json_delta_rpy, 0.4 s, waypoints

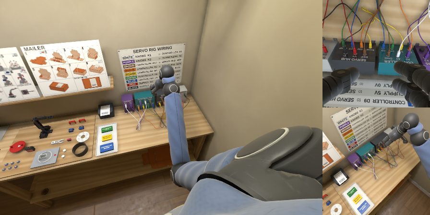R 782 -483 314, 48 -16 -86, 33 94 0, 54, tips 0 -39 176, 15 37 178, -15 37 178. Base. Head -34 45. Camera 124 -51 944, 59 -39 -71, -55 -83 0

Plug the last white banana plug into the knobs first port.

{"done": true}
